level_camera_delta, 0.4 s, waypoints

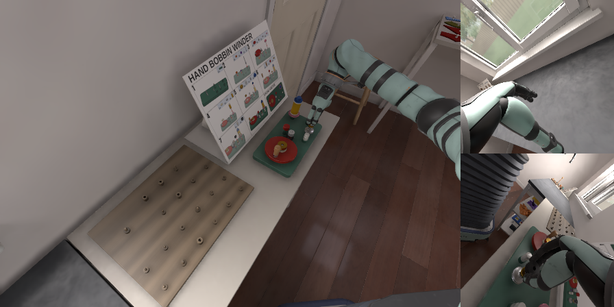R 291 525 545, 0 100 0, -67 0 -74, 19, tips 13 22 105, 20 54 105, 6 54 105. L -112 294 -304, 0 100 0, 100 0 8, 81, tips 13 10 103, 18 -89 104, 3 -90 105. Base. Camera 612, 2 79 61, 100 -3 0

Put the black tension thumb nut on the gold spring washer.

R499503500500520501485t501507498i500497499m500496499 L500500500500500500500
